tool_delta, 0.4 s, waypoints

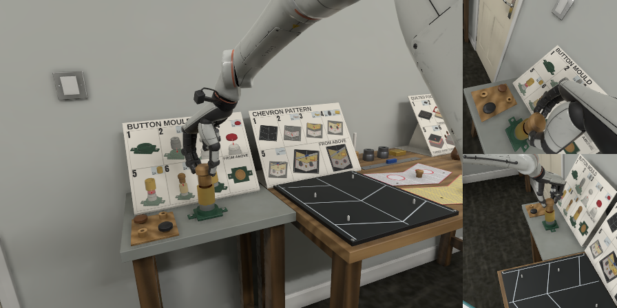R -92 228 720, 1 100 0, -73 1 69, 39, tips 21 34 176, 34 95 178, 8 94 178, -14 61 79, -31 59 72. Camera 373, -1 26 97, 100 6 0

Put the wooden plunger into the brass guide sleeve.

R500500516500500500485t501518496i499489497m500491497r500500499l501500500
